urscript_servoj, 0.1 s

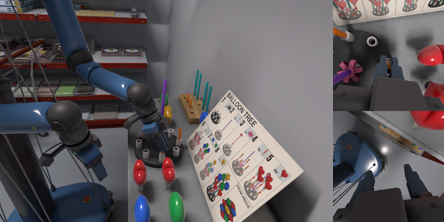R joints -3 -13 113 10 -93 -55, 379 -160 122, 12 18 -98, 86 -51 1, 63. L joints -28 14 78 -12 -69 29, 564 11 105, 42 0 -91, -2 -100 0, 11. Torso joints 837. Base. Camera 644 -562 622, -12 84 -53, 98 17 6
servoj([-0.0554, -0.2275, 1.9780, 0.1777, -1.6217, -0.9599]) # right
rq_move(84) # right
servoj([-0.4801, 0.2408, 1.3534, -0.2034, -1.2113, 0.4982]) # left
rq_move(226) # left
set_torso([0.837])
set_base([0.000, 0.000, 0.0000])

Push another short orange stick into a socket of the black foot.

servoj([-0.4801, 0.2428, 1.3366, -0.2046, -1.1967, 0.5016]) # left
rq_move(255) # left
